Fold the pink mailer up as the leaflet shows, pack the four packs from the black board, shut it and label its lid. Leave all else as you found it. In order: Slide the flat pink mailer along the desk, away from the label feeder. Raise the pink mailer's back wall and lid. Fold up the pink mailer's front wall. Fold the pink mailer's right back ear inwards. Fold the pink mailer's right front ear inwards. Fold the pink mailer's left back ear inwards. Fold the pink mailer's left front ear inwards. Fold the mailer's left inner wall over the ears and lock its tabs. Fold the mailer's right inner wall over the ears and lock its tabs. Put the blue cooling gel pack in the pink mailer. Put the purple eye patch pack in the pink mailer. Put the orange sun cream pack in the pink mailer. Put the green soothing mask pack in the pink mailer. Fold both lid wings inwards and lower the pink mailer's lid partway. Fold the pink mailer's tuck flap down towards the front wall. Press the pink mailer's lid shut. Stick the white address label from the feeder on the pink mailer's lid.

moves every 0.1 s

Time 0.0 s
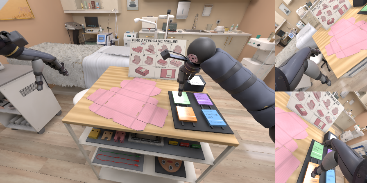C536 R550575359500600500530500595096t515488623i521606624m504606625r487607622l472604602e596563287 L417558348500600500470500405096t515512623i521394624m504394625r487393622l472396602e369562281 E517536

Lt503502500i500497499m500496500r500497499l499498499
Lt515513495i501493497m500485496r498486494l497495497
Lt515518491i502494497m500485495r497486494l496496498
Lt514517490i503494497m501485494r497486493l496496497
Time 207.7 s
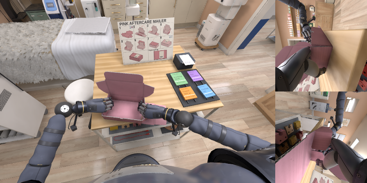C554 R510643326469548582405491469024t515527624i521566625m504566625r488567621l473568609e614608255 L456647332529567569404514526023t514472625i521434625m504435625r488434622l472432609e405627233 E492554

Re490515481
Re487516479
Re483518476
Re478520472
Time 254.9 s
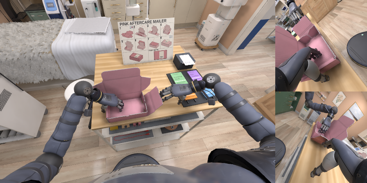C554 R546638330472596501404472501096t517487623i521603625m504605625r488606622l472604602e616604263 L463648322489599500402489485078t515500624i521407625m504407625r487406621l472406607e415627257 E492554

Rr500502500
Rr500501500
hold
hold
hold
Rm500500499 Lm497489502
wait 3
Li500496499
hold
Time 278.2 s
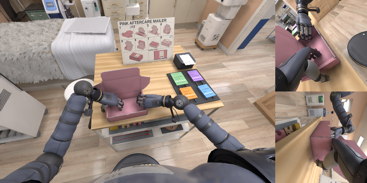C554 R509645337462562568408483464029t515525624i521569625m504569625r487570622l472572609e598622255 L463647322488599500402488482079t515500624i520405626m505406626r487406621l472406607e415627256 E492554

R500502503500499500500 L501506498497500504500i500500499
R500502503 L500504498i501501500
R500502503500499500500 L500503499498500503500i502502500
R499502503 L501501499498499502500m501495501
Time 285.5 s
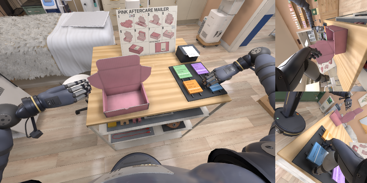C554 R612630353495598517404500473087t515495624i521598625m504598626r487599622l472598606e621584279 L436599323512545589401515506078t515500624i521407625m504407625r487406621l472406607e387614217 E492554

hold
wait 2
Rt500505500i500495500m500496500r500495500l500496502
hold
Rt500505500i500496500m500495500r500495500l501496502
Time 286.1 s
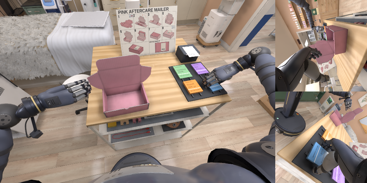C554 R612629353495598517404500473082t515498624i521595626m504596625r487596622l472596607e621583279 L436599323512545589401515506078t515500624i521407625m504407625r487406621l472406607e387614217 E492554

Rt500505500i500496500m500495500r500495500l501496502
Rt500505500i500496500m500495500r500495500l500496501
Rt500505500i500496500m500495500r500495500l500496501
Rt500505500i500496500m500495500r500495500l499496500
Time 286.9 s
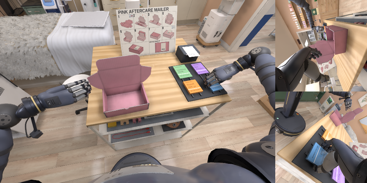C554 R612629353495598517404500473068t516505624i521588625m504588625r487587622l473583611e621583279 L436599323512545589401515506078t515500624i521407625m504407625r487406621l472406607e387614217 E492554

Rt500516499i500493500m500496499
R500490499i500493500m500496500
R500472499t500516499i500492500m500494500l500499500
R493460498t499515499i500491500r500497500
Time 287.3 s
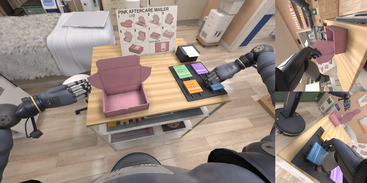C554 R612624353495598517404500473065t516507624i521588625m504588625r487588622l472585609e622582279 L436599323512545589401514506078t515500624i521407625m504407625r487406621l472406607e387614217 E492554

R481459495
R466469492500501500500
R452483489
R442494487499501500500
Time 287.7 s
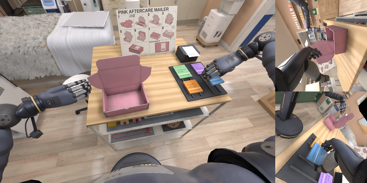C554 R599611350496598517404501474065t516507624i521587625m504587625r487587622l473584609e625580276 L436599323512545589401514506078t515500624i521407625m504407625r487406621l472406607e387614217 E492554

R439497486499502500500e501505494
R439497485500502501500
R439497485
R439498486500501501500
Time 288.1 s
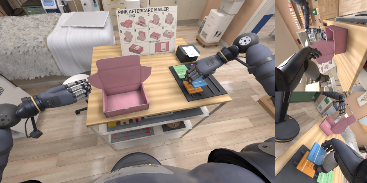C554 R573610344497599517403501476065t516507624i521587625m504587625r487587622l473584609e624583276 L436599323512545589401515506078t515500624i521407625m504407625r487406621l472406607e387614217 E492554

R439497487500501501500
R440497487500501501500
R441498486500501501500
R441498487500501501500
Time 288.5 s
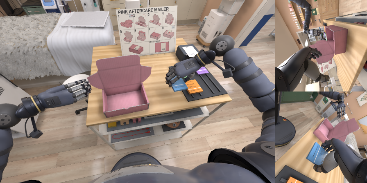C554 R547609339497599517403501477065t516507624i521587625m504587625r487587622l473584609e617589283 L436599323512545589401514506078t515500624i521407625m504407625r487406621l472406607e387614217 E492554

R442498488500501501500
R443499488
R443500488
R444500489
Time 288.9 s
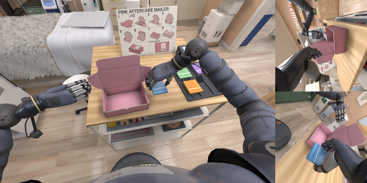C554 R522608334497599516402501478065t516507624i521587625m504587625r487587622l473584609e603596294 L436599323512545589401514506078t515500624i521407625m504407625r487406621l472406607e387614217 E492554

R444500489
R444500489501501501500
R444500489
R448503490
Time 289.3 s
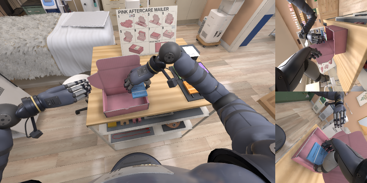C554 R501609330497599517402500479065t516507624i521587625m504587625r487587622l473584609e586599304 L436599323512545589401514506078t515500624i521407625m504407625r487406621l472406607e387614217 E492554

R454508491500500500500
R468509494
R486505497
R498501499
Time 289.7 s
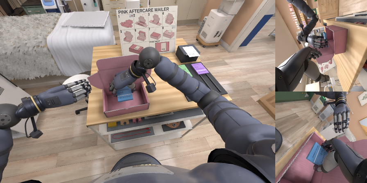C554 R484612327497599517402501479065t516507624i521587625m504587625r487587622l473584609e574601307 L436599323512545589401515506078t515500624i521407625m504407625r487406621l472406607e388614217 E492554

hold
hold
hold
R500512500
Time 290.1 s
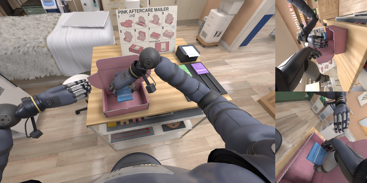C554 R484612327497598517402500479065t516507624i521587625m504587625r487587622l473584609e574601307 L436599323512545589401515506078t515500624i521407625m504407625r487406621l472406607e387614217 E492554

R500524500500501500500
R500529500
R499528500
R499527500
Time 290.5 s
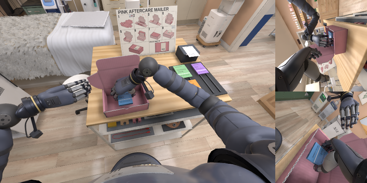C554 R483623327497599517402500480065t516507624i521587625m504587625r487587622l473584609e576606303 L436599323512545589401515506078t515500624i521407625m504407625r487406621l472406607e387614217 E492554

R500525500
R500519500
R500514500
hold
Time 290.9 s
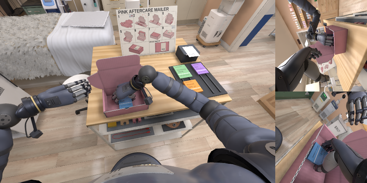C554 R483631327497599517402500480065t516507624i521587625m504587625r487587622l473584609e577609300 L436599323512545589401515506078t515500624i521407625m504407625r487406621l472406607e387614217 E492554

R501504500500501500500
hold
hold
Rt500508500i500496500m500498500r501499500
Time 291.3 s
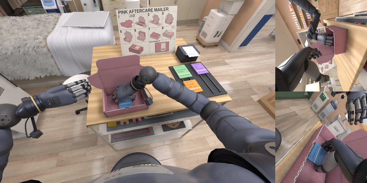C554 R483631327495598517402499481065t515507624i521587625m504587625r487587622l473584609e577609299 L436599323512545589401514506078t515500624i521407625m504407625r487406621l472406607e387614217 E492554

Rt500501500i499500500m500499500r500500501
Rt500499500i500502500m500502500r500502500l500502500
Rt500498500i500503500m500503500r500503500l500503500
Rt500497500i500505500m500504500r500504499l500504500
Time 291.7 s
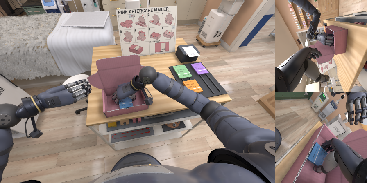C554 R483631327496598517402499481069t515504624i521587625m504589625r487589622l472586609e577609299 L436599323512545589401514506078t515500624i521407625m504407625r487406621l472406607e387614217 E492554

Rt500492500i500509500m500508500r500508500l500506499
Rt500488500i500512500m500510500r500510500l500510497
Rt500492500i501512500
Ri501512499l500507497
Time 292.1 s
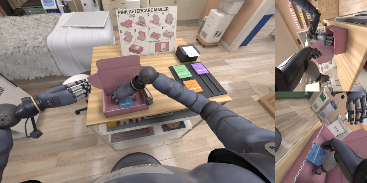C554 R483631328496598517402499481091t515493624i520598625m503599626r487599622l472596606e578609299 L436599323512545589401515506078t515500624i521407625m504407625r487406621l472406607e387614217 E492554

Rt500501500i502509498
Ri501504499
R500500500i500498501m501500500
R500489500i499495501
